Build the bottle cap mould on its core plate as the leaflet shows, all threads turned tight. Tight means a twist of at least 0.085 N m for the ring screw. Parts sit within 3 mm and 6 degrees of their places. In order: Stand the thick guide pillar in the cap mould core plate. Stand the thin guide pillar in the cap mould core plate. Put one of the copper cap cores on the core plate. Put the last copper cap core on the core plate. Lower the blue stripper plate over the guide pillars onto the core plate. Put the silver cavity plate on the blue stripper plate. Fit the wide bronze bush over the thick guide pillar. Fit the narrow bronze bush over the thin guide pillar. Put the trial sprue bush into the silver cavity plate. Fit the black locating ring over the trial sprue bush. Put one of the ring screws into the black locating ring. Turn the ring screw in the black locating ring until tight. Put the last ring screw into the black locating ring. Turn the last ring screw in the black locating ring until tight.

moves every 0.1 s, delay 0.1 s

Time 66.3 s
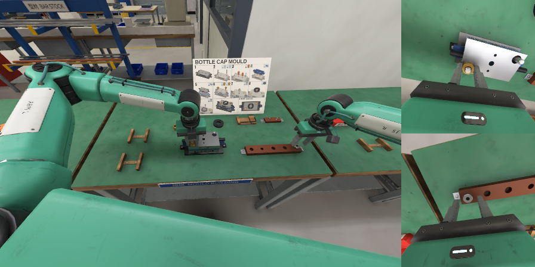C550 R614626341500600500400500495046e657551261 L492621338500600500600500505028e401549338

L499501499500538500500
L499501499500524500500
hold
L499501499500502500500
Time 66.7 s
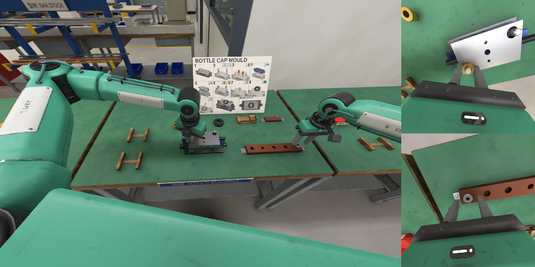C550 R614625341500600500400500495046e657551260 L492620339500600500590500457028e400549337

hold
hold
L499499499
L499497499
hold
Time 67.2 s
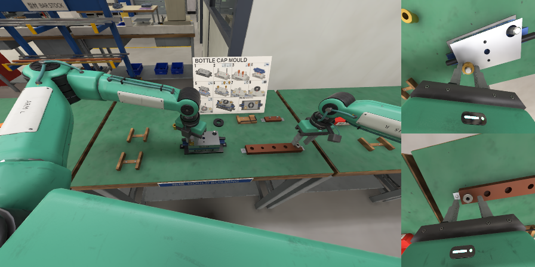C550 R614625341500600500400500495046e657551260 L492620339500600500590500456028e400549337

hold
L499497498500501500513
hold
hold
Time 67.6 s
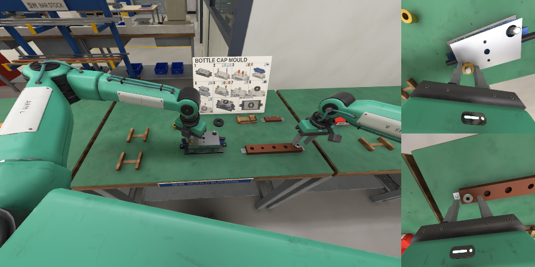C550 R614625341500600500400500495046e657551260 L492620338500600500590500456038e400549337

hold
hold
hold
hold
L499488499500499500500
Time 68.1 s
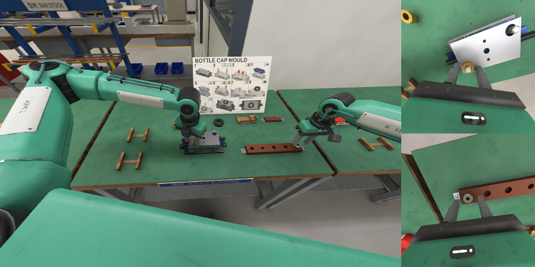C550 R614625341500600500400500495046e657551260 L492619338500600500589500455041e400549337

L498479502
L488480516501497500500
L477489531500494500503
L470498540500492500500
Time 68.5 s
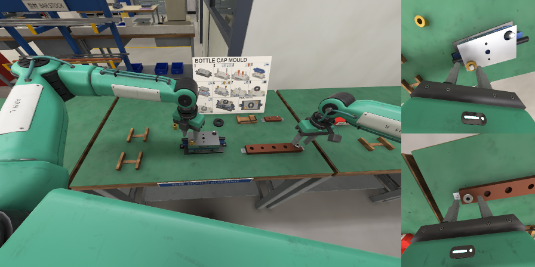C550 R614625341500600500400500495046e657551260 L489613343500600501591501458042e398546336

L468505542500492500500e481503490
L469510542500492500500
L470512542501491500500
L472517538501491500500
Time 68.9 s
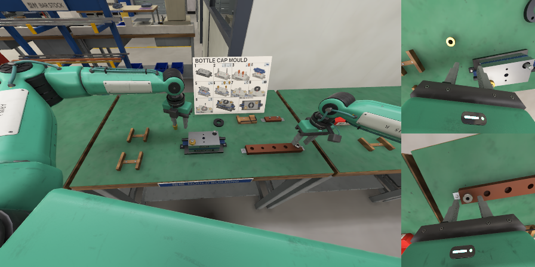C550 R614625341500600500400500495046e657551260 L476615361500600500595500470044e389548331

L476520532501493500500
L484520520501495500500
L492517510501497500500
L498509502
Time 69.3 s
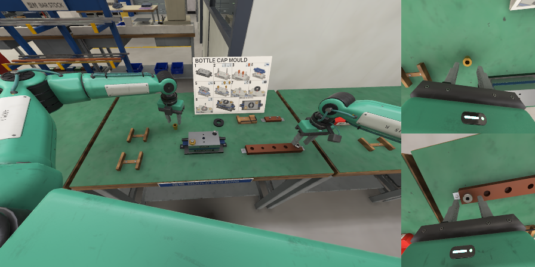C550 R614625341500600500400501495046e657551260 L467624373500600500598500479044e386553330

L500502499500499500500
L500499499
hold
hold
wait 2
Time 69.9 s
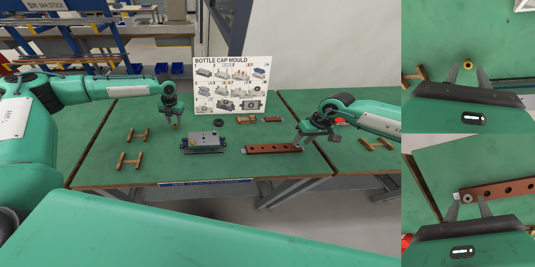C550 R614625341500600500400500495046e657551260 L467626373500600500598500480044e386554330

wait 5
L499504499
L499509499500501500500e503502502
L499511499e503502502
L500509499
L500505499
